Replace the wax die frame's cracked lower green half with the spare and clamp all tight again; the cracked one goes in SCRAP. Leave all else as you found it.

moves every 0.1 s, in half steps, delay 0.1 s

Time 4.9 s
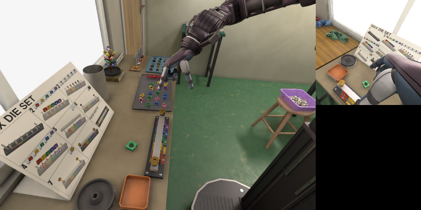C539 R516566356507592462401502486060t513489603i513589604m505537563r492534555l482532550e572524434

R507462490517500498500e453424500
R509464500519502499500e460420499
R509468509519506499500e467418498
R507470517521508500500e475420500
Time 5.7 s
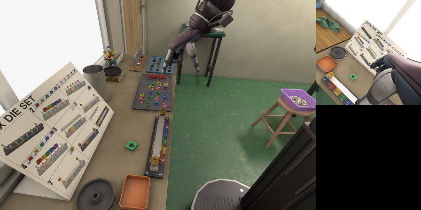C539 R518555362506599484400505495060t513489603i513589604m505537563r492534555l482532550e561498433

R505478534516514504500e500434496
R503478533515512506500e503438495
R503480529512512502500e507456499
R502480526512510502500e507464499
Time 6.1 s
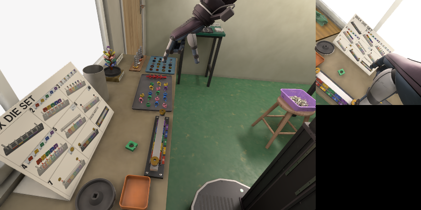C539 R518550370502600495400502505060t513489603i513589604m505537563r492534555l482532550e561484432

R502484522510510503500e505470498
R503488515507506504500e505476498
R502492510504504502500e506486501
Re504492500
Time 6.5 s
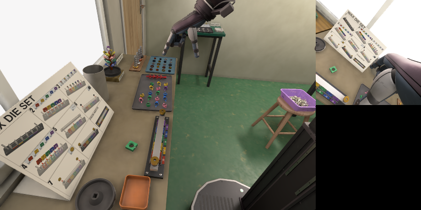C539 R519548374500600499400500510060t513489603i513589604m505537563r492534555l482532550e562479432

R502498501
hold
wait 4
R500500496
hold
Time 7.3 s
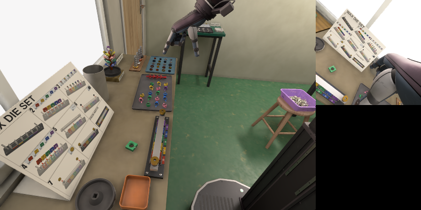C539 R519547374500600499401500510060t513489603i513589604m505537563r492534555l482532550e563479432

R500498496
R502498496
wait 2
R501500498
R501506498
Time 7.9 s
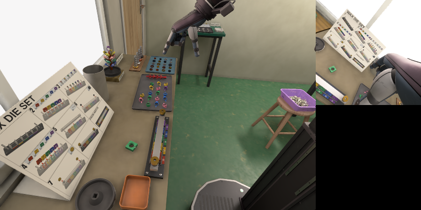C539 R519547374500600499401500510060t513489603i513589604m505537563r492534555l482532550e562479432

R501516498e499518497
R502528496e499528497
R501536498e501540498
R501544498e500546500
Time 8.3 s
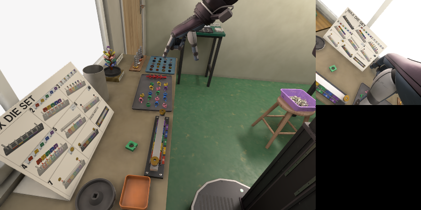C539 R519552374500600500401500510060t513489603i513589604m505537563r492534555l482532550e562484432

R501550498e498550499
R501548498e499546497
R499546497e499546497
R502544496e500546500
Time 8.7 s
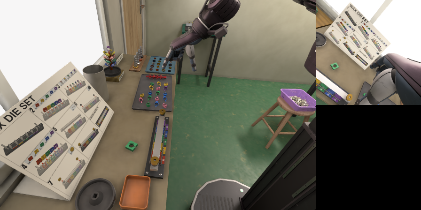C539 R519562374500600500401500510060t513489603i513589604m505537563r492534555l482532550e562493432

R502538496e500542500
R501536498e501538498
R501536498e503538499
R501542498e503544499
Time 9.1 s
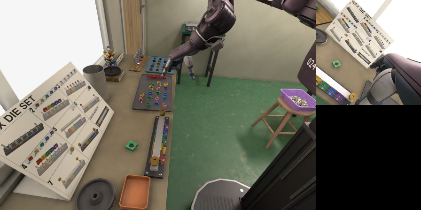C539 R519570374500600500401500510060t513489603i513589604m505537563r492534555l482532550e562501432

R502546496e500548500
R501542498e500546500
R501536498e500538500
R501532498e501536498
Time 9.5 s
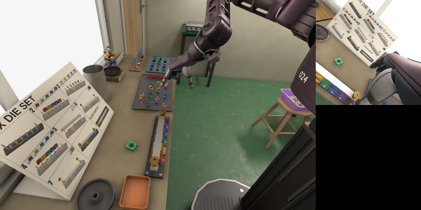C539 R519578374500600499401500510060t513489603i513589604m505537563r492534555l482532550e562509432

R502536496e500538500
R501536498e501538498
R501538498e501538498
R501538498e503540499
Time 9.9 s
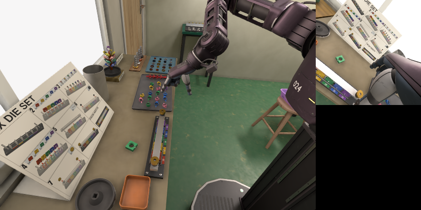C539 R519584374500600500401500510060t513489603i513589604m505537563r492534555l482532550e562514432

R502542496e501544498
R501544498e501548498
R501546498e500548500
R501540498e500542500
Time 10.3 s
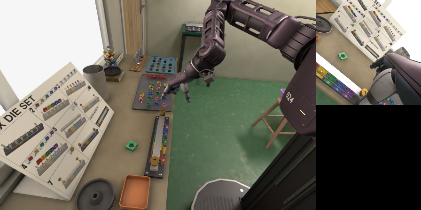C539 R519594374500600500401500510060t513489603i513589604m505537563r492534555l482532550e562525432

R501536498e501536498
R501538498e503538499
R501544498e501548498
R501544498e500548500
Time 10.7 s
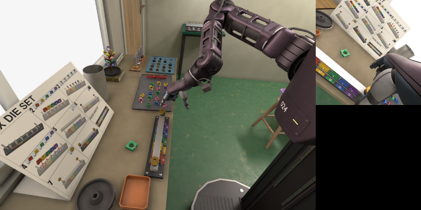C539 R519602374500600499401500510060t513489603i513589604m505537563r492534555l482532550e562533432

R501538498e500542500
R501536498e500538500
R501530498e503532499
R501522498e504528500
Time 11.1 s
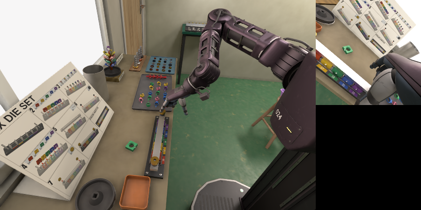C539 R519609374500600499401500510060t513489603i513589604m505537563r492534555l482532550e562540432

Re506514501
hold
hold
hold
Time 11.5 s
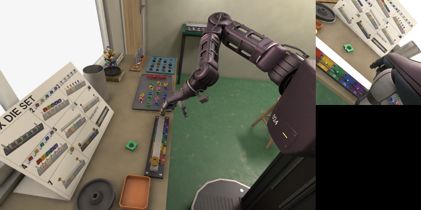C539 R519610374500600499401500510060t513489603i513589604m505537563r492534555l482532550e562542432

hold
R492506473502508501500t500503501i500497501
R481510447502516501500t500512501i500489501
R467516412501522498500e405480398
R459518397501526498500t500512500i500487500e401460362
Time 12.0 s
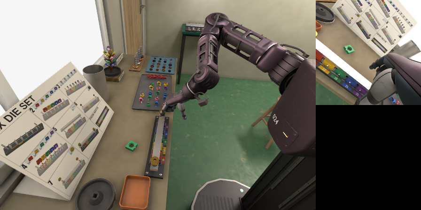C539 R516612368500600500401500517049t513497605i513581605m505537563r492534555l482532550e552541422

R458518387502530501500t500511500i500488500e410450337
R458518387501530503500t500513500i500488500e432462333
R458518387501530503500t501515499i501487499m500500499l500501499e449488344
R460518391500528500500t500502500i500496500m501500500l500501500e464504359
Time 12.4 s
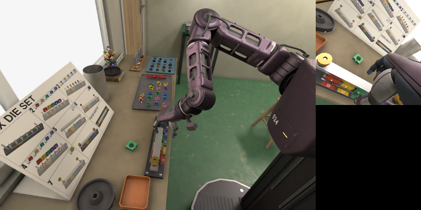C539 R509615349500600501406500533030t513509605i513568605m505537563r492534555l482532550e539534398

R467514408500524500500t500498500i500499500m501500500e478508382
R476510431500518500500t499498500i499503500m500500501e489508413
R488506462499510502500m499500500e496508452
Ri500501500l500499500
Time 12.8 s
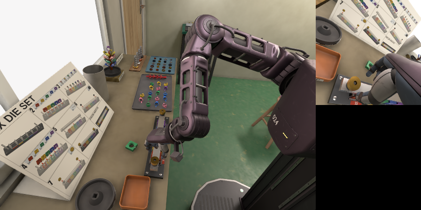C539 R502618331501600501413500549024t513513604i513563605m506537562r492534555l482533550e534535374

R501500498t500501500
hold
hold
R504522502
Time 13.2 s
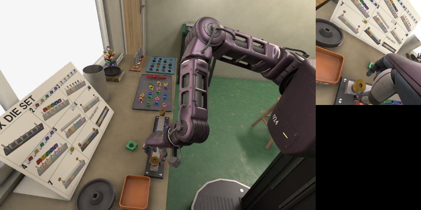C539 R501618329500600500414500550023t513514604i513564605m505537562r492534555l482532550e534536372

R504542502t500505500i500496500e490538506
R504538502
Ri500496500
Rt500504500i500496500
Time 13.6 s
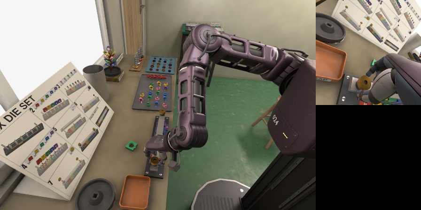C539 R501624330500600500413500550017t513518604i513561605m505536562r492534555l482532550e533541372

Rt500504500
Rt500504500i499496500
R500500500t500499500
Rt500501500i500499500
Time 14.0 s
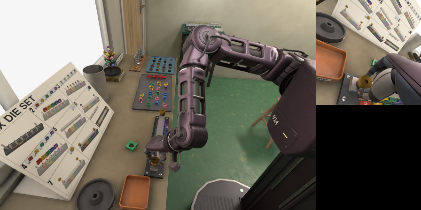C539 R502624330500600500413500550014t513520605i513557605m505536562r492534555l482532550e533541372

Rt501514496i502489497m500500499r500500499l500501499
Rt503526492i504478492m500500497r500500498l501500498
Rt504532486i505471487r500500497l501500498
R501500498500492500500t503531487m500500497l501500498
R500500500500454500500i504471487m500500497r500500498l501500498
R500500500500414500500t504531487r500500498l501500498e505504577
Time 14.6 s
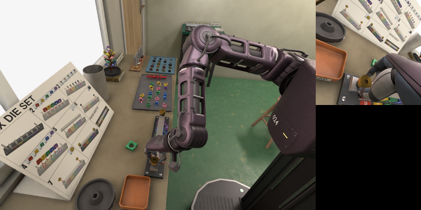C539 R502624330500600500412500547010t513523604i512556605m505536559r492534552l482533548e533540374

R500500500498388499500m500500497r500500498l500500498e509536620
R500500500498382499500t503531486r500500498l500500498e516540624
R500500500500380500500
R499500497499388502500m500500498r500501498l500501498
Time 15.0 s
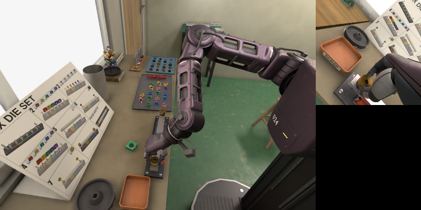C539 R502624330501600500403501476010t515523604i512556605m505537555r492533550l482533545e535545395

R499498497499426502500
R499498497499466502500
Rt500530487m500501499r500501499l500501499
hold
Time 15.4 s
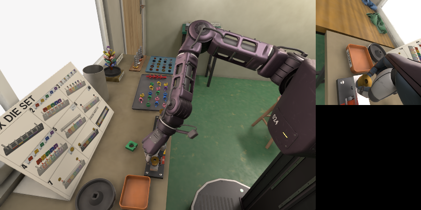C539 R501624330499600500422500437010t515523604i512556605m505537554r492534548l482534544e537543398

hold
R501500498t500516495i503484495
Rt501500500i500499500m500499500
Rt500498500i500502500
Rt500496500i500504500
Rt499492500i500508500m500500503r500500502l500499502
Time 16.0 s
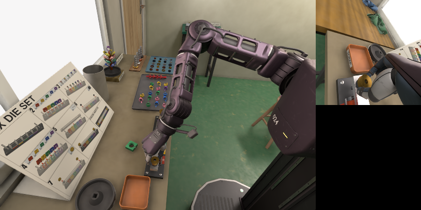C539 R501624330499600500422500437014t515521605i512558605m505537553r492535548l482535543e537543398

R503500499t499492500i500508500m500500505l501498503
R513502500501502498500t499496500i500503500m500500505r500499505l500499504e501500503
R524502501t499499500m500500505r500499503e503502508
R531502501500502500500t499501500m500500504l500500501e503504511
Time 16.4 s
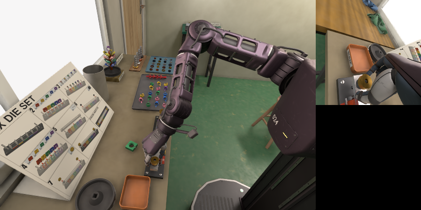C539 R503624330500600500422500438024t514514605i512565605m505536558r492534551l482533546e537543399

R535500498m500500503r500500502l500500501
R533500502500502500500i501495500m500500502l500500501
R529500509i501491500
R519500519500502500500i501489500r500500502l501500502
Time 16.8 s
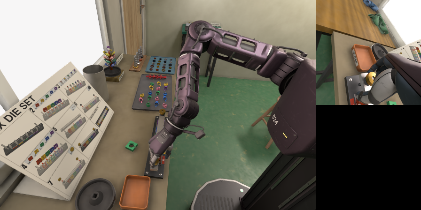C539 R507624330500600500421500438027t513514605i512572605m505536562r492534553l482533548e538544400

R510502528i500488499
R496502534i499489499
R483502536503504499500i498491499
R471502530i497497499
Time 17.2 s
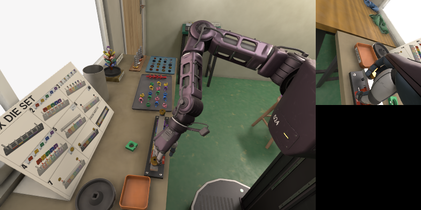C539 R510624334499600500422499438020t513514605i515558605m505536562r492534555l482533550e540544406

R467504519501506498500i497503500
R469504504i497506501e498510499
R473502490i498508501e494516494
R484502478i499506501e490514485
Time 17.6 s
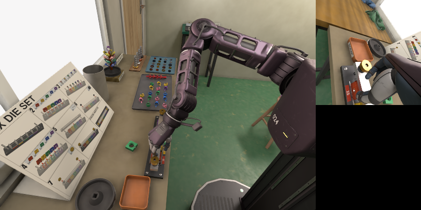C539 R504624338500600500420500440020t513515605i512559605m505536562r492534555l482533550e540545406

R497498471i501504500e489506478
R508500468500502500500i501503500e489506478
R518498466e491504479
R527496471500502500500
